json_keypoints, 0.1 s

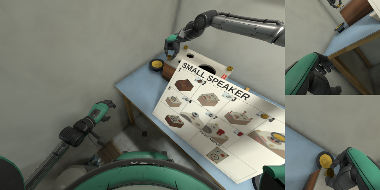R 621 -156 166, 0 -1 -100, 77 64 -1, 11, tips 16 28 124, 16 62 125, 7 45 63, -10 43 56, -22 41 51. L 369 166 -6, 39 -15 -91, -84 35 -41, 46, tips 15 -17 124, 21 -77 125, 4 -77 125, -13 -77 121, -27 -79 109. Base. Head 0 50. Camera 123 -10 526, 56 1 -83, 0 -100 -1
{"right": {"points": [621.2, -155.0, 286.1, 608.9, -165.5, 166.2, 632.8, -145.8, 166.0], "thumb": [15.7, 27.8, 123.8], "index": [15.8, 62.3, 125.1], "middle": [6.8, 45.3, 62.8], "ring": [-9.9, 42.8, 56.0], "little": [-21.7, 41.4, 50.9]}, "left": {"points": [322.9, 183.5, 103.6, 341.5, 177.3, -19.2, 396.7, 154.5, 7.8], "thumb": [15.2, -16.8, 124.2], "index": [21.1, -77.3, 124.9], "middle": [3.9, -77.2, 125.5], "ring": [-12.6, -77.2, 121.5], "little": [-27.3, -79.3, 109.4]}, "base": [0.0, 0.0, 0.000], "head": [-0.002, 0.872]}

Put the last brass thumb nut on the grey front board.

{"right": {"points": [620.8, -155.2, 283.1, 612.7, -162.2, 163.2, 628.1, -149.5, 163.1], "thumb": [16.8, 41.3, 119.9], "index": [17.7, 49.1, 121.0], "middle": [6.8, 45.4, 62.9], "ring": [-10.0, 43.1, 55.9], "little": [-21.3, 41.4, 50.8]}, "left": {"points": [322.7, 183.4, 103.4, 341.3, 177.1, -19.5, 396.7, 154.3, 7.7], "thumb": [15.2, -16.6, 124.2], "index": [21.2, -78.0, 125.7], "middle": [4.4, -77.6, 125.4], "ring": [-12.6, -77.3, 121.4], "little": [-27.8, -79.0, 109.0]}}
